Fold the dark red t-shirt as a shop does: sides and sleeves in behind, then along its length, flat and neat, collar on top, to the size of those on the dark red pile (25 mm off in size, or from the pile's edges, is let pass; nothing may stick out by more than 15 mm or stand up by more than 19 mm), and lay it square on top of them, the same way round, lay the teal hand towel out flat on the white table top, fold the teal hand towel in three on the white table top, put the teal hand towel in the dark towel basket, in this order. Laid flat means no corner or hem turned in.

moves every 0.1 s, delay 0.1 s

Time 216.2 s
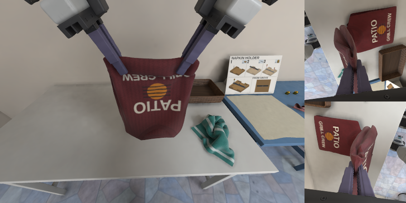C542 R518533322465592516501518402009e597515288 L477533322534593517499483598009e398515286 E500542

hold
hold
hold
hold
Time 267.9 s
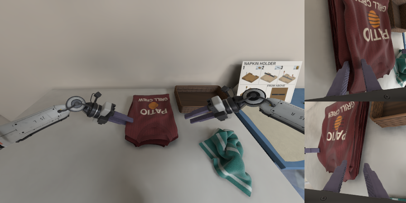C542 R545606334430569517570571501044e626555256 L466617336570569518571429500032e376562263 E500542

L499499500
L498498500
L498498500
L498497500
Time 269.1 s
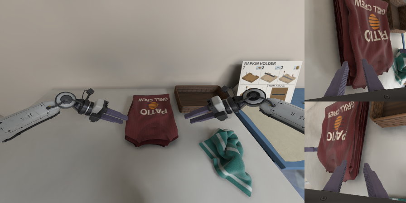C542 R545606334430569517570571501044e626555256 L459611336570569518571429500037e373559259 E500542

L486496500
hold
hold
hold
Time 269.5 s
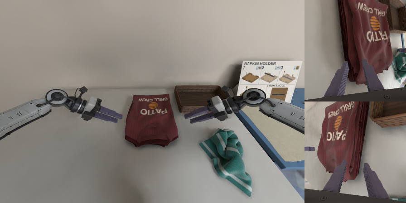C542 R545606334430569517570571501044e626555256 L453608336570569518570429500037e371557257 E500542

L506497497499500504494
L511495494498501508486
L513495493499501509500
L513496493499501509479e505491513
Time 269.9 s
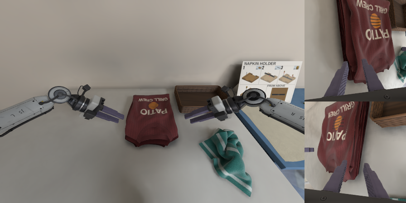C542 R545606334430569517570571501044e626555256 L456607334564575516576435501036e372556259 E500542

L511497494498501509500
L510498495498501509493
L510500495499501509500
L509500496499501509493
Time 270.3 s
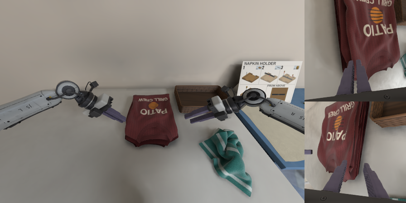C542 R545606334430569517571571501044e626555256 L461606331553583513584446501007e374553265 E500542

L508501497498501509500
L508502498498501509500
L509505499499501508500
L509507500500500506500
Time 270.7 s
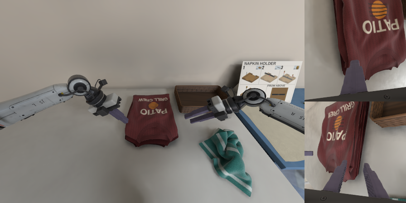C542 R545606334430569517571571501044e626555256 L465607330542590511591458501000e380552272 E500542

L507510500500500505500
L505512500500500505500
L502512500
L501510500500500501500
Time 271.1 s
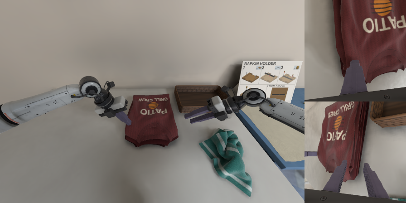C542 R545606334430569517571571501044e626555256 L468611330534593511594465501000e384552277 E500542

L499509500
L499508500
L499508500
L499507500
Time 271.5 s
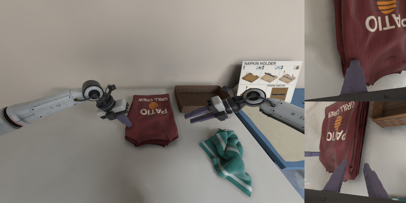C542 R545606334430569517570571501044e626555256 L467615330534593511594466501000e385554277 E500542

L499506500
L499505500
L499503500
L498502500
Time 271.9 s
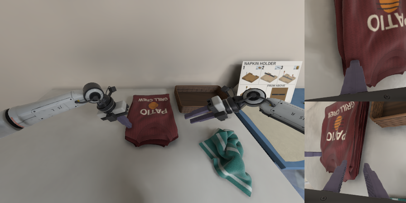C542 R545606334430569517570571501044e626555256 L467617330534593511594466501000e385555277 E500542

hold
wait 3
L499502500
L499503500
L499504500
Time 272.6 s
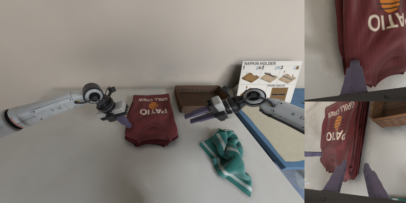C542 R545606334430569517570571501044e626555256 L467618330534593511594465501000e384555277 E500542

L498504500
hold
L498504499
hold
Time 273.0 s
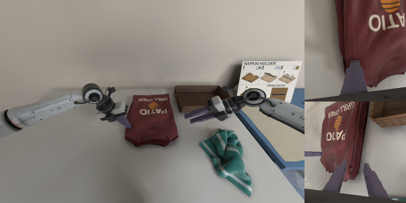C542 R545606334430569517570571501044e626555256 L466618330534593511594465501000e384555276 E500542

L498503500
hold
hold
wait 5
L499496499
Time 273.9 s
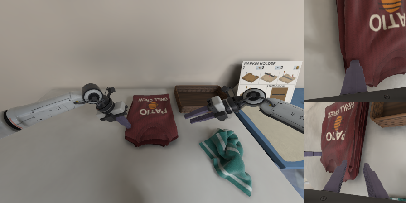C542 R545606334430569517570571501044e626555256 L466618330534593511594465501000e384555276 E500542

L499488499500500499500
L498485500500500498500
L497485501
L497488500500500499500
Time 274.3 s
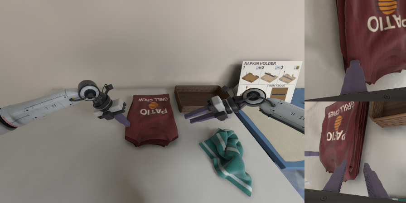C542 R545606334430569517570571501044e626555256 L465613330536593511593464501000e383554275 E500542

L497491500500500498500
L496493501500500495500
L495495502501500493500
L493496502502499492500
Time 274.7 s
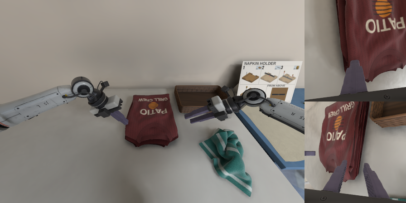C542 R545606334430569517570571501044e626555256 L463609331541591511591459501000e381552273 E500542

L492496503502499492500
L490496505501499492500
L488497506501499492500
L487497506502499492500
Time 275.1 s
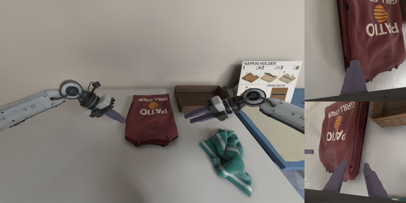C542 R545606334430569517570571501044e626555256 L459607332551585514586448501000e376553267 E500542

L485497506502499492500
L484498507502499491500
L484498507501499492500
L490499504501499496500
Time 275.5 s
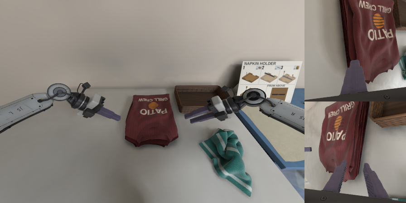C542 R545606334430569517570571501044e626555256 L452606335561577517578438500000e372554260 E500542

L497500501
L500500500500500500500
hold
L501500503500500500510
